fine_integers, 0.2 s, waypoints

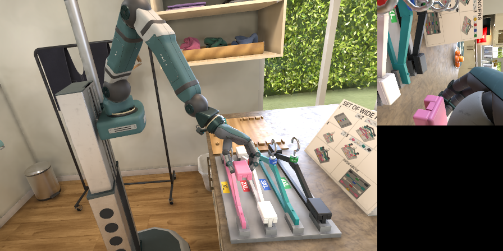R 411 -468 228, -13 -63 -76, 98 -18 -2, 38, tips 15 18 125, 21 71 125, 4 71 125. Base. Camera 169 -946 603, 18 90 -39, 97 -24 -10
41077,-46784,22802,19932,16769,-7446,3793,1518,1818,12462,2104,7132,12509,374,7088,12546,0,0,0

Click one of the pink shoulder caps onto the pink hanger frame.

40620,-48078,13774,19987,16685,-7464,2288,1544,2634,12280,2089,6759,12463,389,6731,12447,-110,-1,0
